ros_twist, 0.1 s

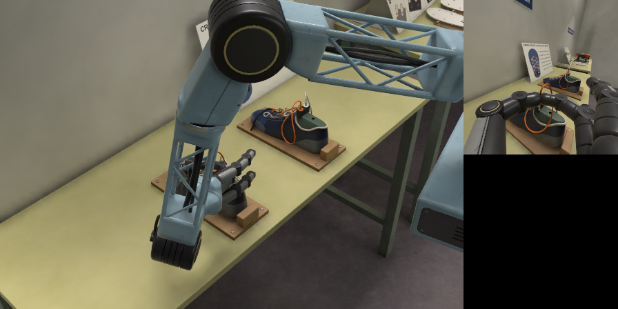R 661 101 200, 34 -94 -8, -94 -34 1, 0, tips 0 -12 158, 30 95 176, 0 8 161, -30 95 176. Base. Camera 59 969 1087, 41 -66 -63, -86 -52 -2

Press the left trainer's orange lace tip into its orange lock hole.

twist: {linear: {x: 0.020, y: -0.103, z: -0.049}, angular: {x: -0.34, y: -0.14, z: 0.06}}
gripper: {position: 0.000}
thumb: {thumb_x: 0.000, thumb_y: 0.000, thumb_z: 0.000}
index: {index_x: 0.000, index_y: 0.000, index_z: 0.000}
middle: {middle_x: 0.000, middle_y: 0.000, middle_z: 0.000}
ring: {ring_x: 0.000, ring_y: 0.000, ring_z: 0.000}
cmd_vel: {linear: {x: 0.000, y: 0.000}, angular: {z: 0.00}}
